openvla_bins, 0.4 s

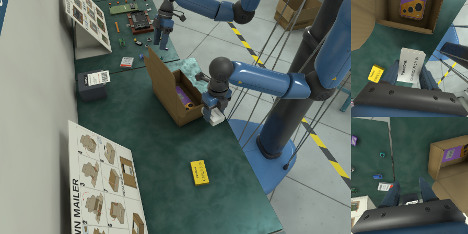R -75 -338 1172, -22 82 52, 52 55 -65, 50. L 143 -10 947, 2 61 79, 87 -41 29, 51. Base. Camera 870, -2 -61 -80

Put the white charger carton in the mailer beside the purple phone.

128 128 128 128 128 128 135 87 76 167 128 128 128 137 128 128 128
